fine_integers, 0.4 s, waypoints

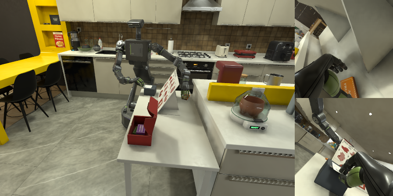R 447 198 822, -5 77 -63, -4 63 78, 2, tips 15 37 124, 21 53 125, 4 55 126, -12 53 122, -27 50 109. L 485 617 776, 0 9 -100, -100 1 0, 79, tips 15 20 118, 22 -72 129, 3 -76 129, -15 -78 126, -33 -77 111. Base. Camera 1888 654 1394, -87 -24 -43, -28 96 2
44743,19832,82205,913,-28075,-13357,212,1504,3683,12391,2107,5319,12550,385,5472,12574,-1221,5254,12153,-2724,5045,10937,48487,61730,77604,-21633,21898,1000,7877,1541,1957,11839,2218,-7213,12858,267,-7627,12880,-1463,-7845,12571,-3306,-7713,11107,0,0,0

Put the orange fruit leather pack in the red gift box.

44774,19860,82107,903,-28113,-13251,0,1345,4133,12257,2058,4986,12417,402,5181,12465,-1218,5246,12154,-2727,5106,10933,46299,62274,77884,-20982,22526,963,9600,1471,2878,11292,2099,-12220,11315,443,-12201,11511,-1260,-12321,11124,-2845,-11947,8965,-27,22,-3
